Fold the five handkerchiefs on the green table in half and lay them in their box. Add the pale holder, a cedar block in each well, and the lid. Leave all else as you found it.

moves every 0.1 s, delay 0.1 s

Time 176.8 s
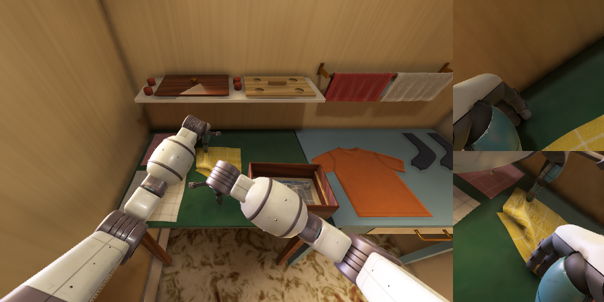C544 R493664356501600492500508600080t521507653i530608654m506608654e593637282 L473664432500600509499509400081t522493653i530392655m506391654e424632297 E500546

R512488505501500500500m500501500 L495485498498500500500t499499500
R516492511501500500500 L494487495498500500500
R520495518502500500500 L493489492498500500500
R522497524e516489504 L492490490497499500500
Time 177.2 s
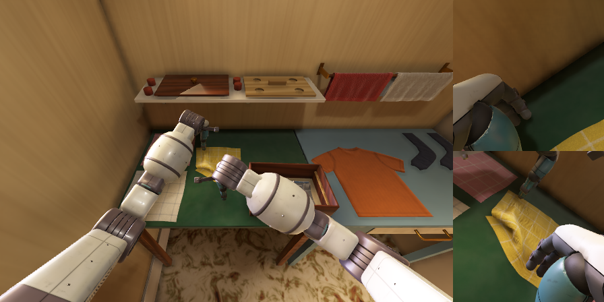C544 R499660360500600494500506600080t521507653i530608654m506608654e596635283 L471659430500600507499507400081t522493653i530392655m506391654e423630298 E500546

R522498526502500500500e515489505 L493492489497499500500
R520498527e512490505 L494493488497500500500
R516500525501500500500e508493504 L495496486
R511499523502500500500e504494505 L497496484498500500500
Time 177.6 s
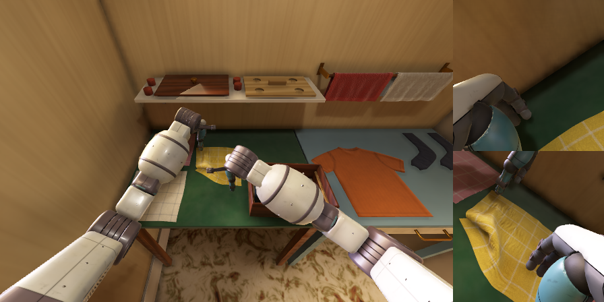C544 R507659370500600496500504600080t521507653i530608654m506608654e602631285 L468655425500600503500503400081t522493653i530392655m506391654e420631297 E500546

R508501520e502496505 L498498481497500500500
R505501518e500497505 L498498477497500500500
R505500518501500500500e499496505 L498499473497500500500
R504499517e499496505 L499498471497500500500
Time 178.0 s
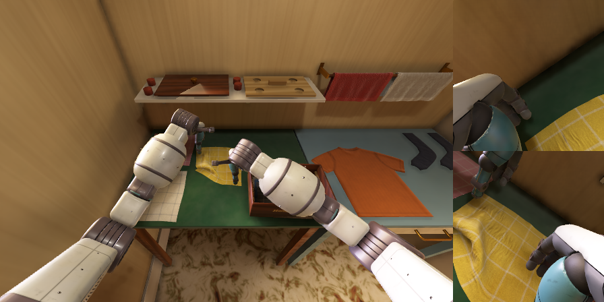C544 R510659378500600497500503600080t521507653i530608654m506608654e602629287 L467654417500600500500500400081t522493653i530392655m506391654e417633293 E500546

R504500516502500500500e499497505 L499499469497500500500
R502501515e499498505 L499500467497500500500
R502501514 L500500467497500500500
R501500513501500500500 L500499468497500500500
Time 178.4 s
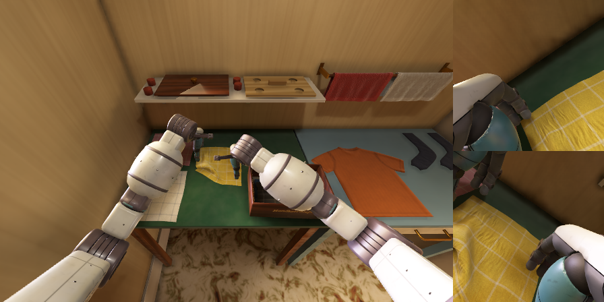C544 R511659385500600499500501600080t521507653i530608654m506608654e602627289 L467654404500600497500497400081t522493653i530392655m506391654e413637286 E500546

R501500512 L500500469
R500500511 L500502471498500500500
R500501510 L500504472498500500500e490506484
R500502510501500500500 L500505472497500500500
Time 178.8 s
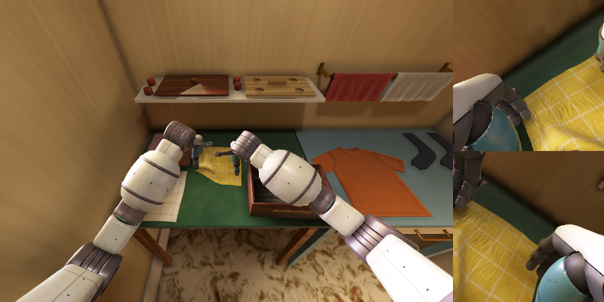C544 R512659390500600500500500600080t521507653i530608654m506608654e600627292 L467654391500600495500495400081t522493653i530392655m506391654e410640278 E500546

R500503509 L500507472
R500502507 L501508473
R500502506 L501509475498500500500
R500502505 L501507480
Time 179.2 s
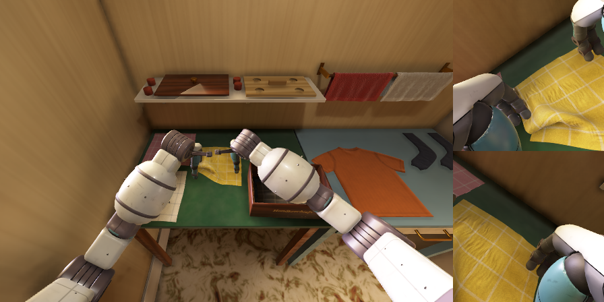C544 R512660393500600500500500600080t521507653i530608654m506608654e599626293 L467657380500600493500493400081t522493653i530392655m506391654e406643270 E500546

L501505486
R500501502 L500503493
L500501497
hold
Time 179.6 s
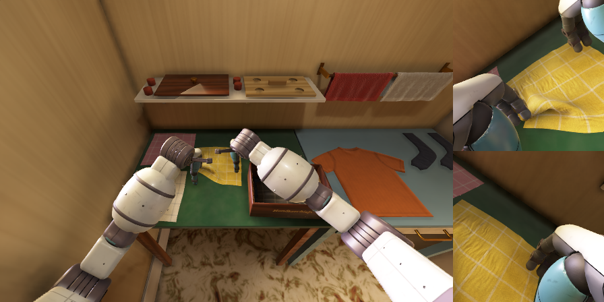C544 R512660394500600500500500600080t521507653i530608654m506608654e599626293 L467658375500600492500492400081t522493653i530392655m506391654e405645266 E500546

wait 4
L500501501
hold
hold
hold
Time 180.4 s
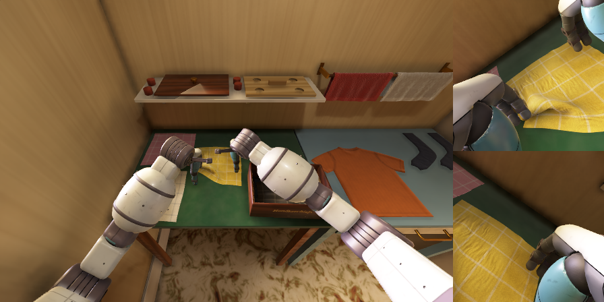C544 R512660394500600500500500600080t521507653i530608654m506608654e599626293 L467659375500600492500492400081t522493653i530392655m506391654e405645266 E500546

Le506503497
Le518509493
Le529514490
Le534516489
L501500500e536514490
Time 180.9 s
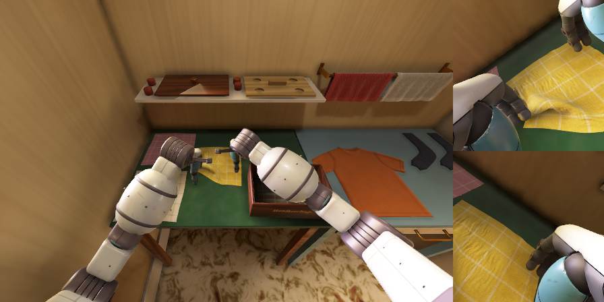C544 R512660395500600500500500600080t521507653i530608654m506608654e599626293 L467659375500600492500492400081t522493653i530392655m506391654e411648264 E500546

Le536513490
R500500500 Le537511491
Le530508493
hold
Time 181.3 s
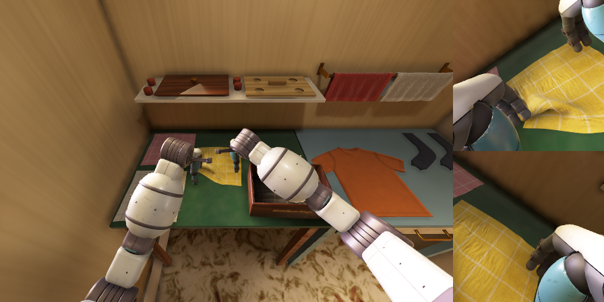C544 R512660395500600500500500600080t521507653i530608654m506608654e599626293 L467659375501600492500492400081t522493653i530392655m506391654e426653260 E500546

hold
hold
hold
hold
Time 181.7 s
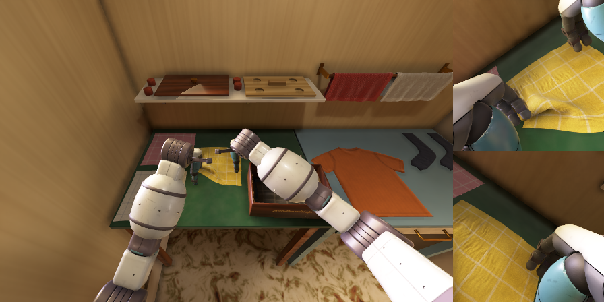C544 R512660395500600500500500600080t521507653i530608654m506608654e599626293 L467659375500600492500492400081t522493653i530392655m506391654e429654259 E500546

L501500499
L503501498e496500499
L504502496e491499499
L506503494e488499499
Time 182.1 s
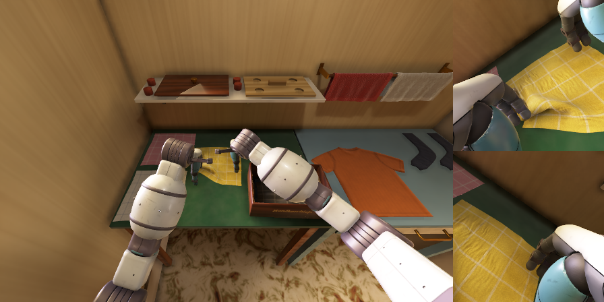C544 R512660395500600500500500600080t521507653i530608654m506608654e598626293 L467659375500600492500492400081t522493653i530392655m506391654e429654259 E500546

L507504494e490499498
L508507495e495500496
L506508497
L504510498
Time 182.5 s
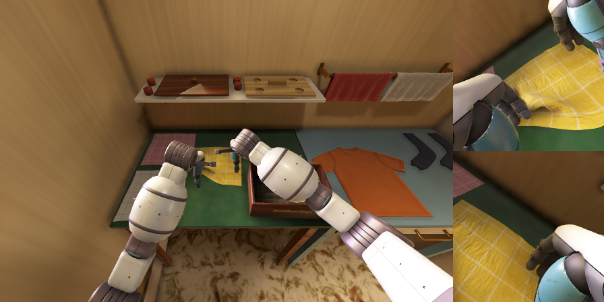C544 R512660395500600501500499600080t521507653i530608654m506608654e599626294 L470660373500600492500492400081t522493653i530392655m506391654e425654258 E500546

L503510500
L501508502e495500500
L501506503e490498503
L499504502
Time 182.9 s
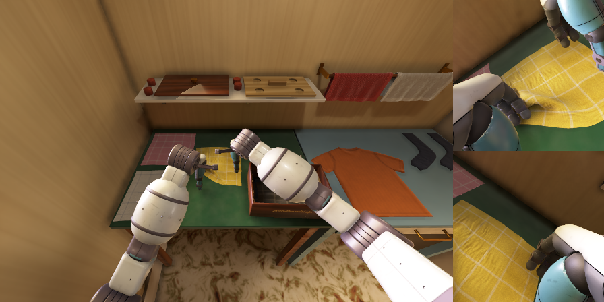C544 R512660395500600500500500600080t521507653i530608654m506608654e598626293 L471664373500600492500492400081t522493653i530392655m506391654e425654257 E500546

L500502501
hold
hold
L500501498i500499500
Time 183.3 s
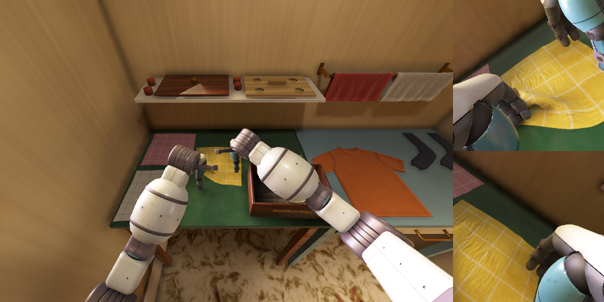C544 R512660395500600500500500600080t521507653i530608654m506608654e599626294 L471665373500600492500492400081t522493653i530392655m506391654e423653257 E500546

L500501496
L500501493
L500501492
L500501490
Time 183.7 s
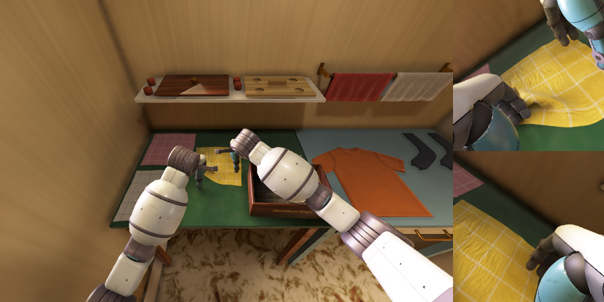C544 R512660394500600500500500600080t521507653i530608654m506608654e599626293 L471665372500600492500492400082t522493653i530390654m506391654e423654256 E500546

L499501490i500502500
L499501490
L499501490i500503500
L499500489
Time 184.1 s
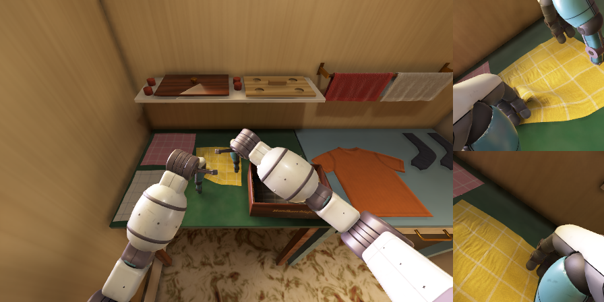C544 R512660394500600500500500600080t521507653i530608654m506608654e599626293 L471665368500600492500492400082t522493653i530390654m506391654e422655253 E500546

L499500489
L498500490
L498501490
L498501490
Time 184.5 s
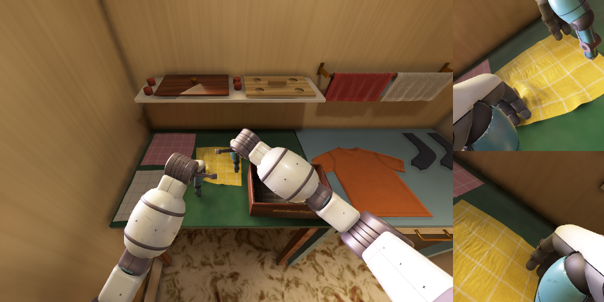C544 R512660394500600500500500600080t521507653i530608654m506608654e599626293 L471665364500600492500492400081t522493653i530392654m506391654e421655249 E500546

L499500489
L499500489
L498501490
L497501491i500499500
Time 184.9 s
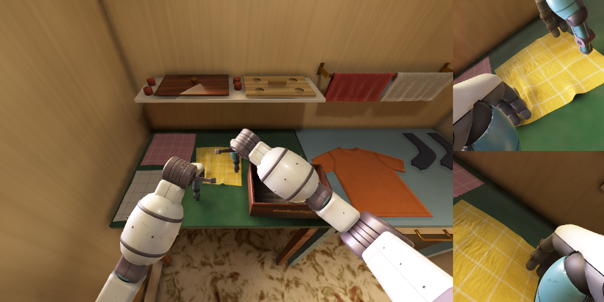C544 R512660394500600500500500600080t521507653i530608654m506608654e599626293 L470665359500600492500492400081t522493653i530392654m506391654e420656246 E500546

L498500491
L498500493
L499501495
hold
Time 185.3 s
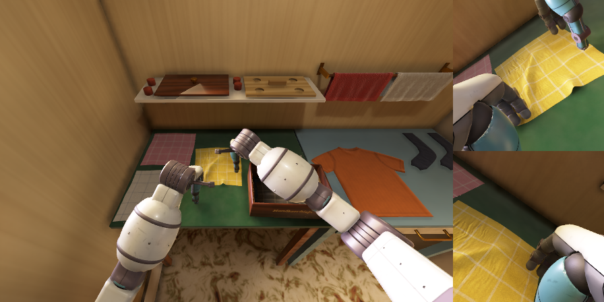C544 R512660394500600500500500600080t521507653i530608654m506608654e599626293 L469665356500600492500492400081t522493653i530391654m506391654e419656242 E500546

hold
Li500502500
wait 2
L497500499i500502501
L494500499
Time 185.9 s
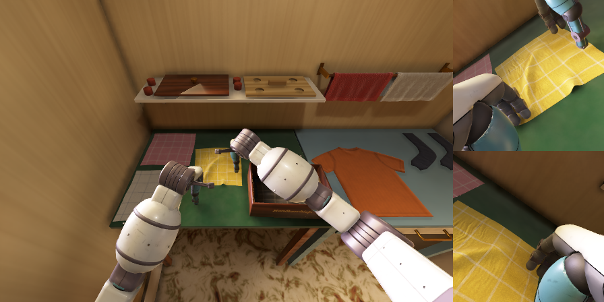C544 R512660394500600500500500600080t521507653i530608654m506608654e599626293 L469665356500600492500492400081t522493653i530391654m506391654e419656242 E500546

L492501500i500502501
L492501501
L494501500
L497501500
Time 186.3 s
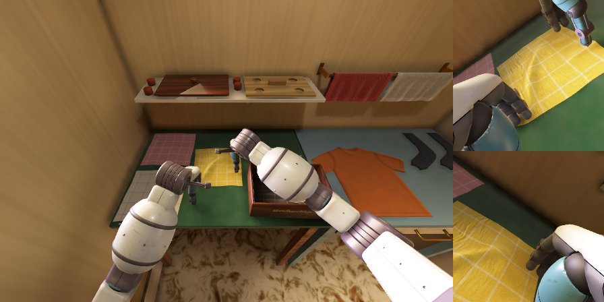C544 R512660395500600500500500600080t521507653i530608654m506608654e598626294 L466665355500600492500492400081t522493653i530392655m506391654e417656241 E500546

Li499501499
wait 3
Rt500497500i500504500m500504500 L500494501500500500500t500503500i500496500m500497501
R499501501t500493500i500507500m500507500 L500488502t500506500i500491500m500492501
R499502502t500490500i500510500m500510500 L500486505501500500500t500509500i500489500m500489500
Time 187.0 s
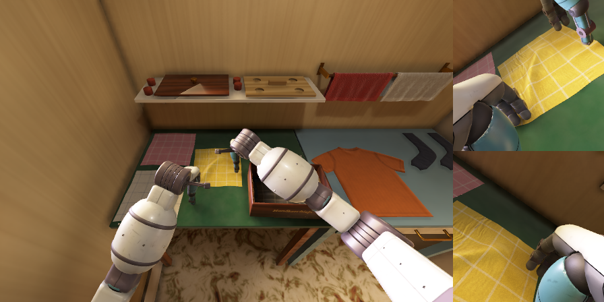C544 R512660394500600500500500600081t521507653i530609654m506609654e599626293 L466664355500600492500492400081t522493653i529392654m506391654e417656241 E500546

L500489508501500500500t500508500i500492500m500492500
R500502501i500504500 L500494514501500500500m500497500
R499501501 L500496521502500500500
L501499527502500500500
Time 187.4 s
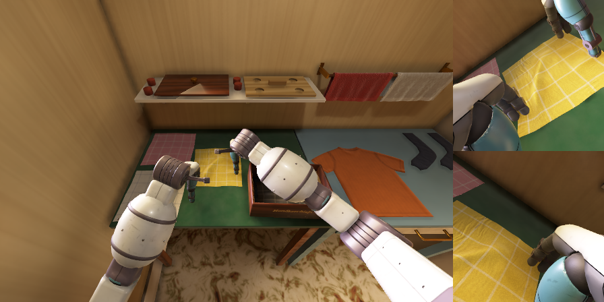C544 R511661395500600500500500600101t521497653i530618655m506619654e598626294 L466660359500600494500494400102t522503653i530381654m506381655e417655246 E500546

R500501501 L501499532502500500500
R500501501 L500499534502500500500
L500500534502500500500
R499501500 L500501532503500500500
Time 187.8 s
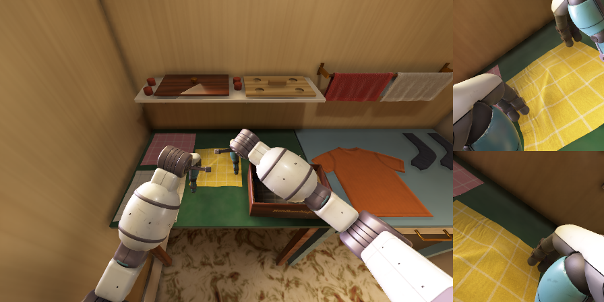C544 R511661395500600500500500600101t521497653i530619655m506619654e598626294 L466659371500600496500496400102t521503653i530381654m506381655e419653255 E500546

R499501500 L501501530
L500502529502500500500e502493518
R500501501 L500503528502500500500e501493518
R500502501 L500504527
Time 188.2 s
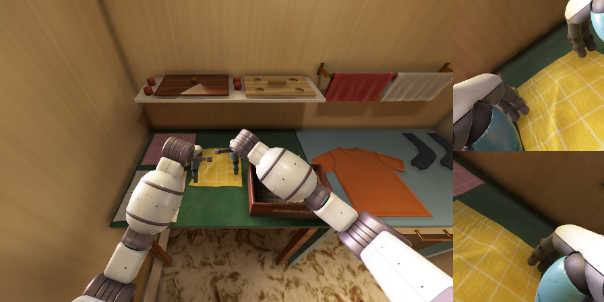C544 R511662396500600500500500600101t521497653i530619655m506619654e597626294 L466660384500600498500498400102t522503653i530381654m506381655e421651263 E500546

L500506523502500500500
L500504520
L500503514
L500501508
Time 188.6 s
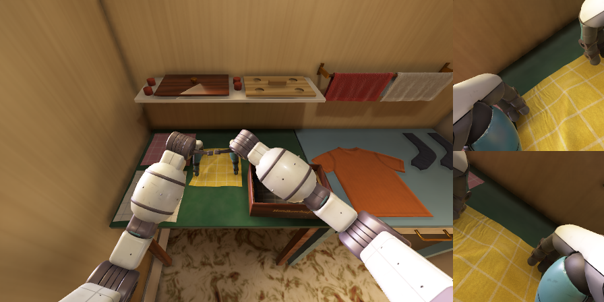C544 R511662396500600500500500600101t521497653i530619655m506619654e597626294 L466662393500600500500500400102t522503653i530381654m506381655e423649269 E500546

hold
hold
hold
R499503499 L500503499
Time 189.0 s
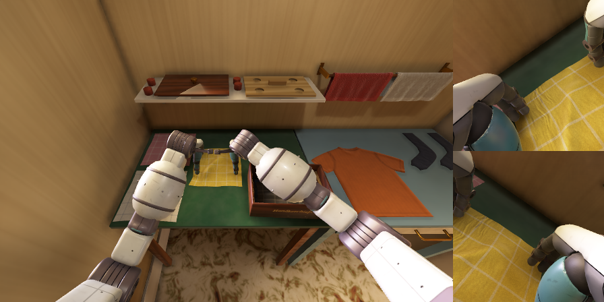C544 R511662396500600500500500600101t521497653i530619655m506619654e597626294 L466662396500600500500500400102t522503653i530381654m506381655e423648271 E500546

R499506499 L501506498
R499509498 L501508498
R500508499 L501507498
R500508498 L500507498
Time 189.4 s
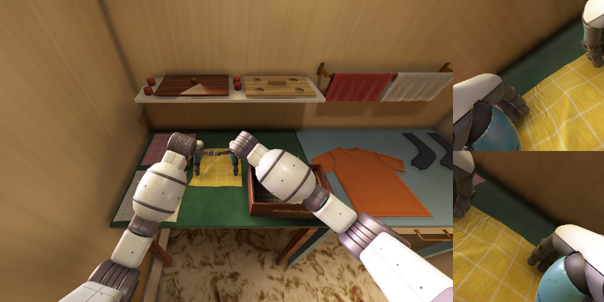C544 R511664395500600500500500600101t521497653i530619655m506619654e597627293 L467664395500600500500500400102t522503653i530381654m506381655e423649270 E500546

R500507499 L500507498
L500505499
hold
R500503500 L500503500500500500500
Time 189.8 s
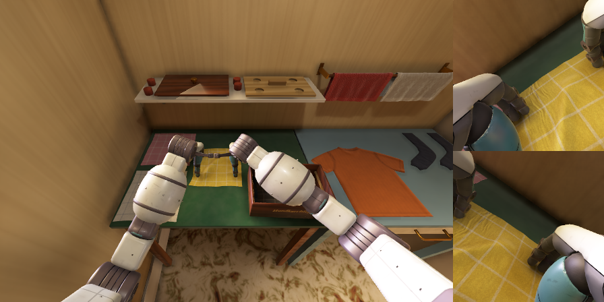C544 R511666395500600501500499600102t521497653i530619655m506619654e597628292 L467666395500600501500501400102t522503653i530381654m506381655e423649268 E500546

Lm500501500
hold
hold
Rt500503500i500496500m500496501 Lt500496500i500504500m500504500
Rt500507500i500493500m500492501 Lt500493500i500508500m500507500
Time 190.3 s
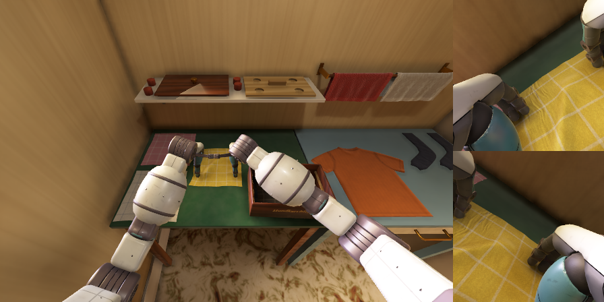C544 R511666395501600502500498600102t521497653i530619655m505619654e597628292 L467666395500600502500502400102t522503653i530381654m506381654e423650268 E500546

Rt500510500i500490500m500489500 Lt500490500i500510500m500510500
Rt500511500i500490500m500488500 Lt500489500i500511500m500512500
Rt500511500i500489500m500502500 Lt500488500i500511500m500512500
Rt500511500i500489500 Lt500488500i500511500m500512500
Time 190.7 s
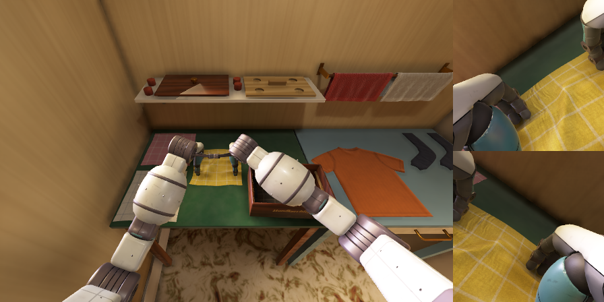C544 R510666395500600501500499600083t521506653i530607655m505611654e597628292 L467666395500600501500501400081t522494653i529393654m506390654e423650268 E500546

Rt500511500i500495500 Lt500489500i500505500m500511500
Rt500504500i501500500m500499500 Lt500496500i500504500m500505500
Rt501507500i500494500m500493500 Lt500497500m500504500
Rt501517499i500487499m501489500 Lt500496500
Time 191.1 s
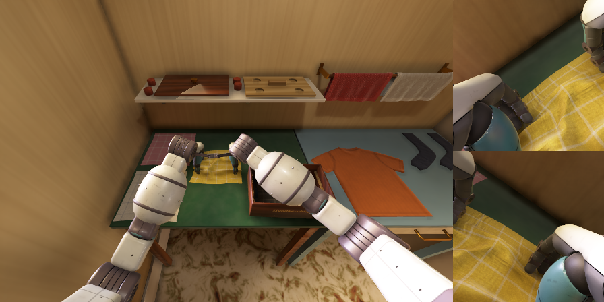C544 R510666395500600501500499600074t521513653i530601655m505615654e597628292 L467666395500600501500501400064t521486653i529401654m506400654e423649268 E500546

Rt502525497i500482498m501487500 Lt500496500i500503500m500501500
R501504500500500500500t502525496i500483497m500488499 Lt501486499i500509499m500504499
Rt501518497i500487498m500488499 Lt501477497i500515498m500508499
Rt500505500i500494500m500490500 Li500513498m500508499
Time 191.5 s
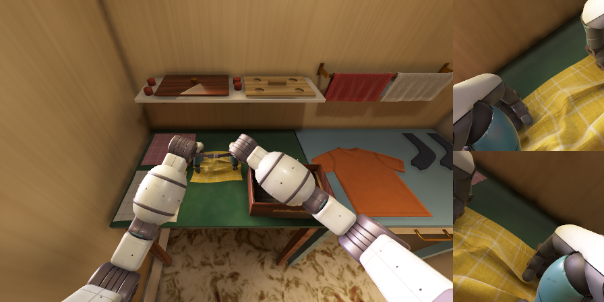C544 R511666395500600501500499600033t523538650i530582652m506601653e597628292 L467666395500600501500501400053t522480653i529407654m506404654e423649268 E500546

R500502500t499497501i500499501 Lt501489499m500507500
Rt499494502m500495501 Lt500499500i500502500m500505500
Rt499494502i500501501m500496501 Lt499504501i500500501
Rt499495501 Lt499505501m500503500
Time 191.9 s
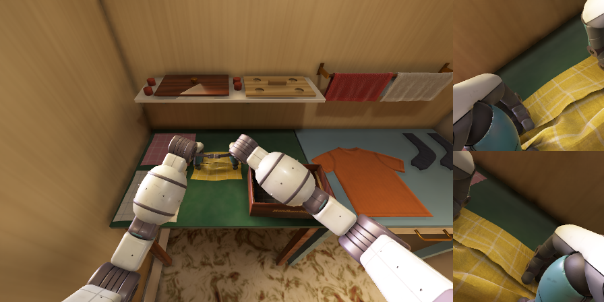C544 R511666395500600502500498600029t522537651i530578653m506594654e597628292 L467666395500600501500501400029t522464651i529417653m506412653e423649268 E500546

Rm500497500 Lt499505502m500502501
Ri500500501m500497500 Lt500505502i500499501
Rt500497501
Rm500498500 Lt500504501i500500501m500502500
Rt500497501i500501500 Li500501500
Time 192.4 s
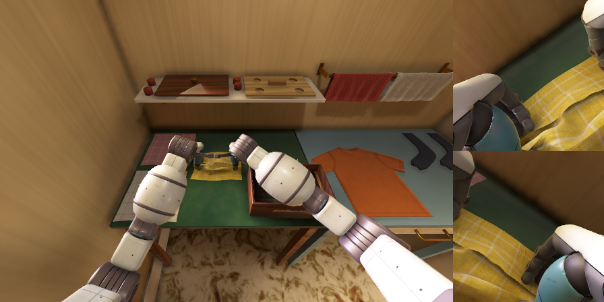C544 R511666395500600501500499600031t522534652i530579654m506591654e597628292 L467666395500600501500501400031t522467652i529416654m506414654e423649268 E500546

Rt500498501
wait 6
L500502500
R500501500t500497500 L500500500
hold
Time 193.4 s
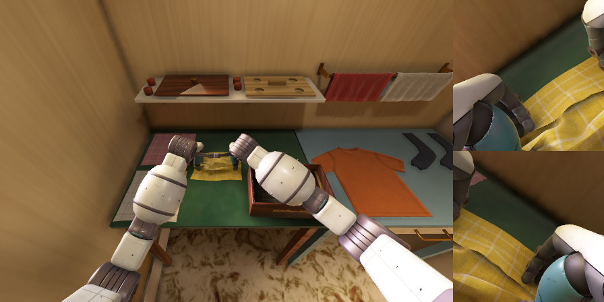C544 R511666395500600501500499600030t522534653i530579654m506591654e597628292 L467666395500600501500501400030t522467653i529417654m506416654e423649268 E500546

hold
R500500499
L500500500
hold
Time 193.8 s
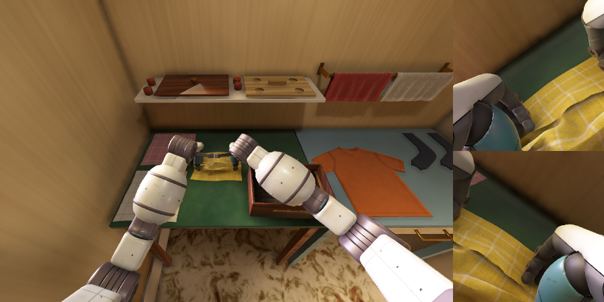C544 R511666395500600501500499600032t522532653i530580654m506591654e597628292 L467666394500600501500501400032t522469653i529417654m506416654e423649268 E500546

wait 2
R500502500 L500502500
R500503500t500494502i500506502m500504501 L500503500t500506501i501495501m500495501
R500503500t500482502i500523503m500517502 Lt500519501i501479502m500480502
Rt500466501i500535501m500526501 Lt500531501i500468501m500469501
Rt500467499 Lt500528500i500472500
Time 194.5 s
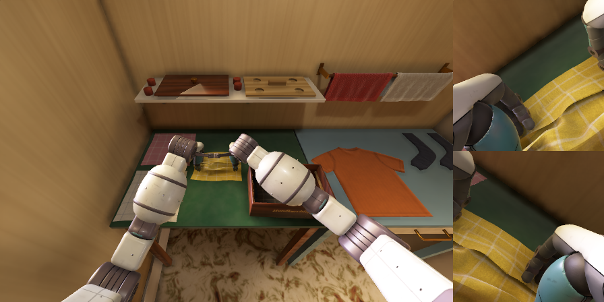C544 R511666395500600501500499600043t521527654i530585656m506596655e597628292 L467666395500600501500501400044t522474654i530411655m506409655e423649269 E500546

Ri500530497m500521498 Lt500520498i500475497m500475498
Ri500521496m500517498 L500503501t500509499i500489499m500479498
Ri500517496m500515498 Li500496499m500483497
Rm500509499 Lm500490498
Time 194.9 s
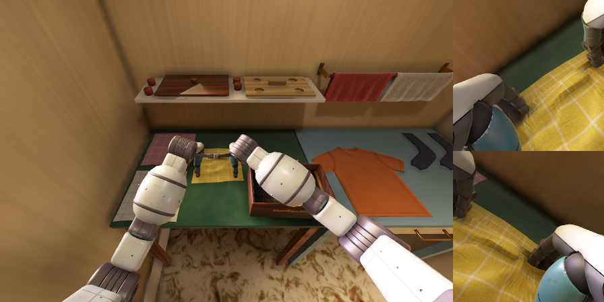C544 R511666395500600502500498600107t521495653i530624654m506622654e597628292 L467666395500600501500501400107t521504653i530377654m506378654e423650268 E500546

Ri500503499m500504500 Lt500501500i500502500m500501500
R500502500t500502501i500496502m500501501 Lt500498500i500502501m500505502
Rt500506501i500490503m500495501 Lt500494501i500504501m500507502
Rt500510501i500487503m500493501 Lt500490501i500506501m500507501
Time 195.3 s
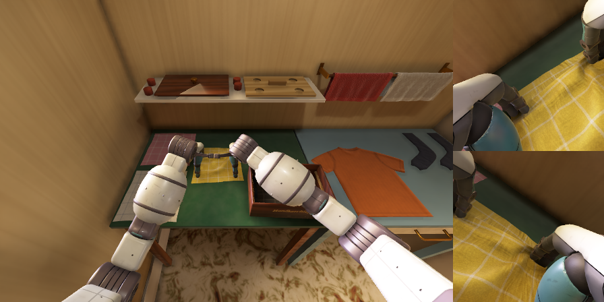C544 R511666395500600501500499600115t521495653i530631652m506630653e597628292 L467666395500600501500501400109t521504654i530378655m506372653e423649268 E500546

Rt500516502i500486503m500490502
Rt501518501i500488502m500491501 Lt500494501m500504501
Rt500511501i500494501 Lt500498500m500503501
Rt500502500i500499500m500497500 Lt500500499i500499500m500502501
